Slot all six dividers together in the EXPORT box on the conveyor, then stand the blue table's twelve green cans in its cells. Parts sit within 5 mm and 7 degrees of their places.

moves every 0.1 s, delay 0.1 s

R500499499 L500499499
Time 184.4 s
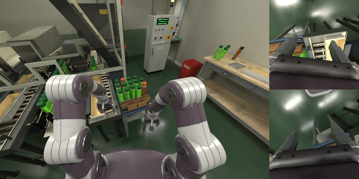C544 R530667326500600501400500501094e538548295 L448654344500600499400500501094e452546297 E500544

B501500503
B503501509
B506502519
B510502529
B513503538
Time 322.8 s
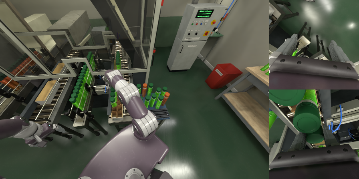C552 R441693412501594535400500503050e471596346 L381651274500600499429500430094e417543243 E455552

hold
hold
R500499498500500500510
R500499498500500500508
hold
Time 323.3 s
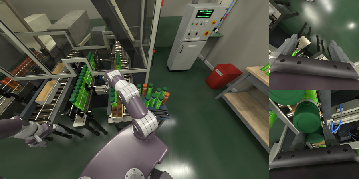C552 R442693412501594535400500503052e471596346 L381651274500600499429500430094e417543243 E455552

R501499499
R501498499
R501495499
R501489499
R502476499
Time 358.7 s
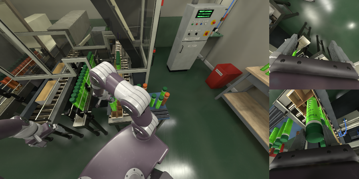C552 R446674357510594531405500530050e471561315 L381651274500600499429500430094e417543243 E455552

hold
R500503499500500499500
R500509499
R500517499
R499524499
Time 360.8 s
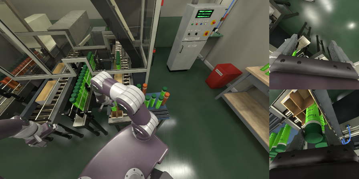C552 R445693357510594531405500530058e464577320 L381651274500600499429500430094e417543243 E455552

R501492499
R501483499e502485499 Le499501500
R502471500e505475497 Le500502500
R505465500500500500507
R514470503497498500500
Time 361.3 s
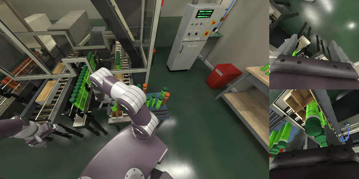C552 R445684357510594531405500530062e466571318 L381651274501600499429500430094e417544243 E455552

R525481506494496500500
R538492511492494500500
R548500514490493500500
R553504515489493499500
R554505514489492499500
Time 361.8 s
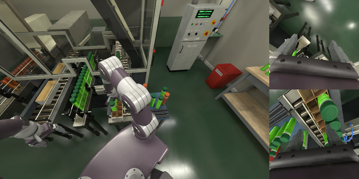C552 R463678362507598520402503521065e477560325 L381651274500600499429500430094e417544243 E455552

R553506514491492500500
R553508515493492501500
R552511515494492501500
R552512515495492501500
R552513515495493501500
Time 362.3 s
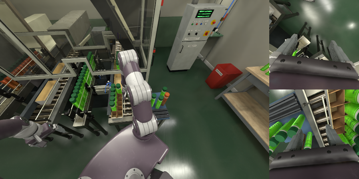C552 R490683369504600505400503505065e493561340 L381651274500600499429500430094e417544243 E455552

R551513515495493501500
R548513514495493501500
R543511513496493501500
R532508509497495501500
R520504505498497500500
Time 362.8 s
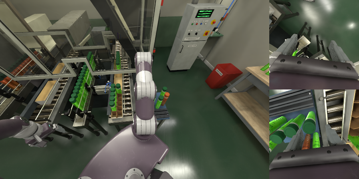C552 R514690377500600497400500492065e512568350 L381651274500600499429500430094e416544243 E455552

R509502501
hold
hold
hold
hold
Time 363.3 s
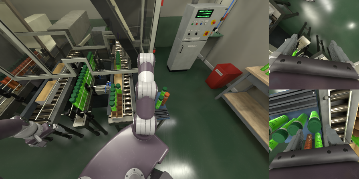C552 R518691378500600495400500491065e516570351 L381651274500600499429500430094e417544243 E455552

hold
R500503499
R500508498
R500515498
R500521499
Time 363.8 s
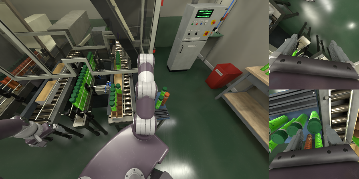C552 R518694378500600495400500491065e516572352 L381651274500600499429500430094e416544243 E455552

R500524499
R500524498
R500518498
R500511498
R500505498
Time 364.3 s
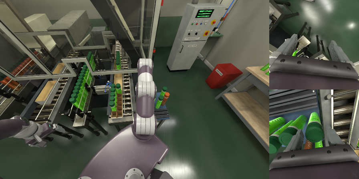C552 R518705378500600495400500491065e516582356 L381651274500600499429500430094e416544243 E455552

hold
hold
R500498499501500500460
R500498499500500500460
R500499499500500500460
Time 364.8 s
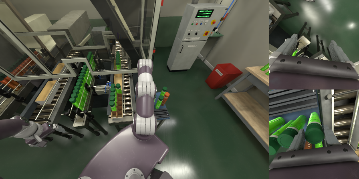C552 R518706378500600496400500491055e516583357 L381651274500600499429500430094e417544243 E455552

R500499499500500500490
R500499498500500500490
R500499499500500500490
hold
hold
hold
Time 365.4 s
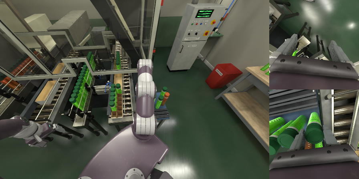C552 R518706378501600495400500491051e516583357 L381651274500600499429500430094e417544243 E455552

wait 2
R500492498
R500484498
R500469499
R500456498
R500447498
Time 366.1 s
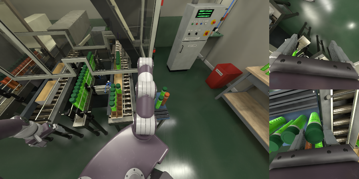C552 R518700377501600495400500491051e516578354 L381651274500600499429500430094e416544242 E455552

R500443498
R499442499
R496444497
R487451492
R477460484
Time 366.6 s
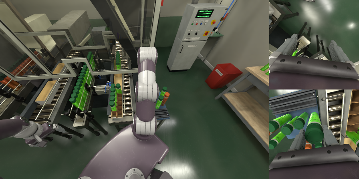C552 R517672377501600496400500491051e515556342 L381651274500600499429500430094e416544243 E455552

R465474477
R456486471
R452494468
R452497468
R453498468
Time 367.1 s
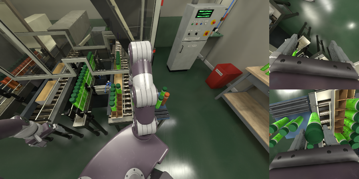C552 R499660366501600496400501491051e505546329 L381651274500600499429500430094e417544243 E455552

R453498469
R452499469
R452499469
R452499469
R452498470
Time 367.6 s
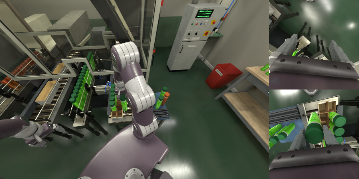C552 R474660351501600496400501491051e492544321 L381651274500600499429500430094e417544243 E455552

R450499473
R449499478
R449499487
R453499495
R465499499
